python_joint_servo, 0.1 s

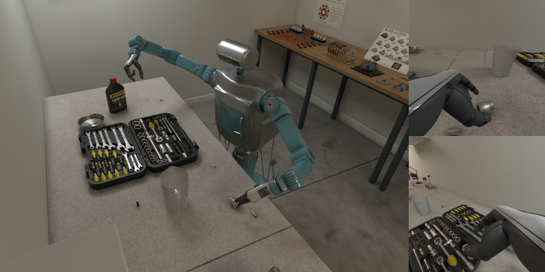R joints 143 76 -100 81 125 -77 18, 520 -393 1141, -5 62 -78, 100 8 0, 21, tips 15 22 124, 15 72 125, 6 44 74. L joints 40 58 7 75 94 -81 4, 552 457 919, 1 -68 -73, -100 -2 0, 32, tips 15 -15 124, 15 -79 126, 6 -44 74. Torso joints 192. Base. Camera 1219 988 1807, -53 -62 -57, -76 65 1
right.servo_j([2.493, 1.335, -1.746, 1.418, 2.184, -1.346, 0.322])
right.gripper.move(0.021)
right.move_thumb(0.015, 0.022, 0.124)
right.move_index(0.015, 0.072, 0.125)
right.move_middle(0.006, 0.044, 0.074)
left.servo_j([0.703, 1.011, 0.114, 1.308, 1.640, -1.408, 0.075])
left.gripper.move(0.032)
left.move_thumb(0.015, -0.015, 0.124)
left.move_index(0.015, -0.079, 0.126)
left.move_middle(0.006, -0.044, 0.074)
torso.move(0.192)
base.move(0.000, 0.000, 0.000)

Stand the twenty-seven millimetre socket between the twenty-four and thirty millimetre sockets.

right.gripper.move(0.020)
right.move_index(0.015, 0.071, 0.125)
left.servo_j([0.799, 1.007, 0.086, 1.121, 1.653, -1.451, -0.019])
left.move_thumb(0.015, -0.014, 0.124)
left.move_index(0.014, -0.080, 0.126)
left.move_middle(0.006, -0.044, 0.075)
